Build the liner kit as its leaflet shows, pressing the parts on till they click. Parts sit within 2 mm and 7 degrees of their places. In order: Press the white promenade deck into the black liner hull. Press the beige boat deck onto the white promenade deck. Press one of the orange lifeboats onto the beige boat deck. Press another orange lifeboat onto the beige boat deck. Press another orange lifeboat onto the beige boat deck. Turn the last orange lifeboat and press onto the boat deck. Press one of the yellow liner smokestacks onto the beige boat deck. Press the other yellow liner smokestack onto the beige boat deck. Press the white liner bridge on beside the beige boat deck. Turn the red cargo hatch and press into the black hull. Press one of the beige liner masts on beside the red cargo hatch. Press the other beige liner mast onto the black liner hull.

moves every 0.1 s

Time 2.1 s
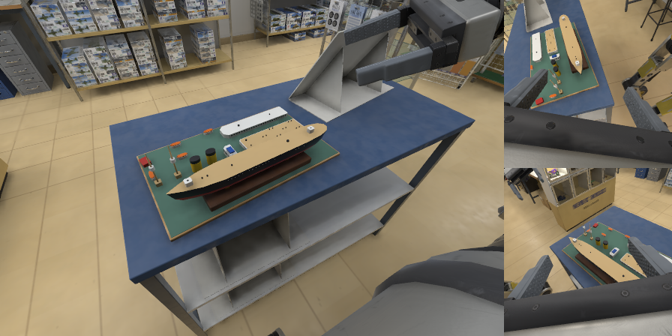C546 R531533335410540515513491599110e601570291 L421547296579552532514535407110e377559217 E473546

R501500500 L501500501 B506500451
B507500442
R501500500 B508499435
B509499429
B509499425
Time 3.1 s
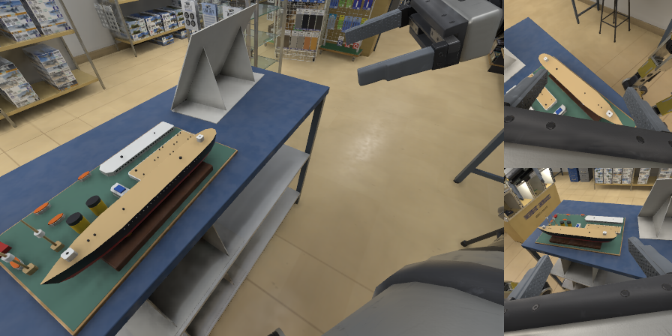C546 R532533335410540515513491599110e600570292 L421547296579552532514535407110e377559216 E473546

B506500450
B504500460
B503500472
R499500500 B502500484
R498500500 L499500499
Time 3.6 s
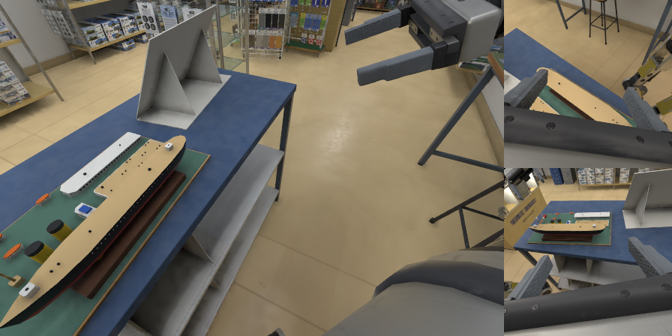C546 R531533335410540515513491599110e601570290 L421547296579552532514535407110e377559219 E473546

hold
R500500500
hold
hold
E507500
E529500
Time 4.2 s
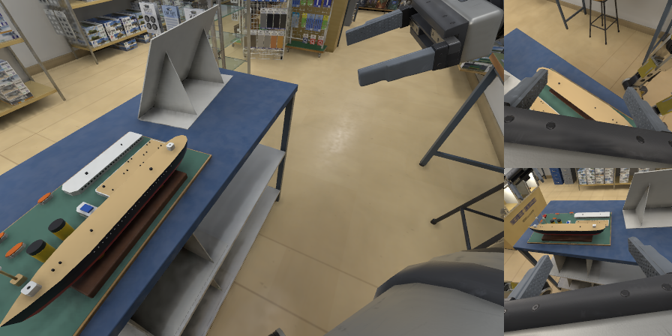C546 R533533334410540517514491599110e602570289 L422547297580552531513535407110e376559221 E474546

E561500
E593500
E613500
E616500
E599500
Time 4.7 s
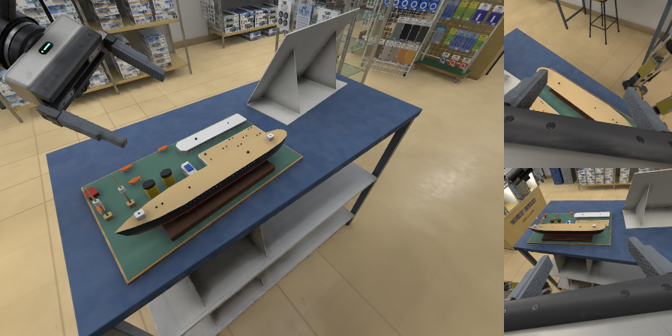C546 R579533303430540559561491579110e617570229 L464547325584552488465535413110e387559281 E503546

E567500
hold
hold
hold
hold
hold
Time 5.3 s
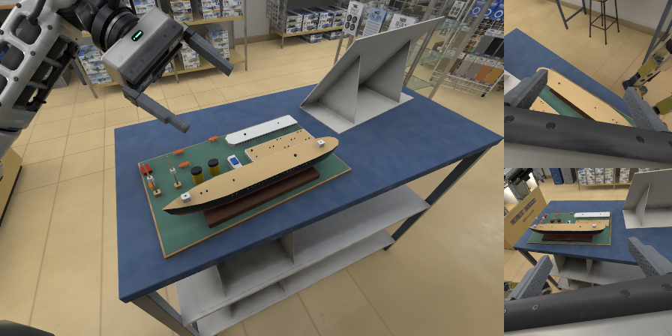C546 R590533288441540570574491567110e615570208 L481547329581552473451535420110e397559299 E513546

hold
L507504517500497501460
L514508534499494503460
L517513541498490505470
L517516541498486506500
